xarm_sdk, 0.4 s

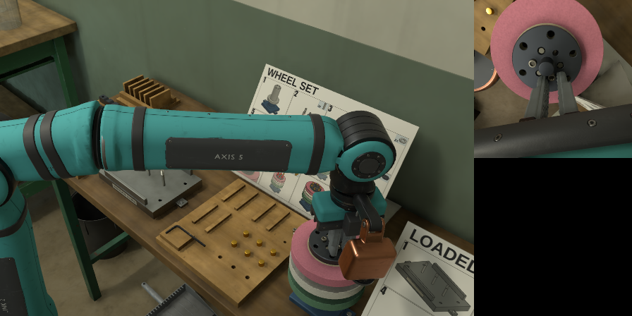R 358 -533 1007, 0 0 -100, 57 -82 0, 13. Base. Camera -211 -608 1644, 70 34 -62, 44 -90 0
arm.set_servo_cartesian([358.1, -532.7, 1007.4, 180.0, -0.1, 34.9])
arm.set_gripper_position(102)
base.move(0.0, 0.0, 0.0)

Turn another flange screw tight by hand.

arm.set_servo_cartesian([362.6, -534.6, 1007.5, 180.0, 0.2, 81.5])
base.move(0.1, 0.2, 0.0)
